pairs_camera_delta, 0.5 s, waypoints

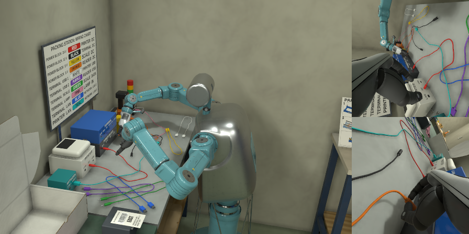R -316 110 2075, -29 87 41, -13 39 -91, 2, tips 17 34 107, 18 56 109, 7 44 64. L -244 145 1564, -60 68 42, -20 39 -90, 17, tips 15 -25 125, 15 -69 126, 6 -43 74. Base. Camera 974, 4 -92 -40

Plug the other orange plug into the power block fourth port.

R: position x=-13 y=+6 z=+15 rotation rx=-0.2 ry=+3.2 rz=+1.4 grip=-2 thumb thumb_x=+0 thumb_y=+4 thumb_z=-2 index index_x=+1 index_y=-5 index_z=-3 middle middle_x=+0 middle_y=+0 middle_z=+1 | L: position x=+0 y=+0 z=+0 grip=-1 thumb thumb_x=+0 thumb_y=+0 thumb_z=+0 index index_x=+0 index_y=+0 index_z=+0 middle middle_x=+0 middle_y=+0 middle_z=+0
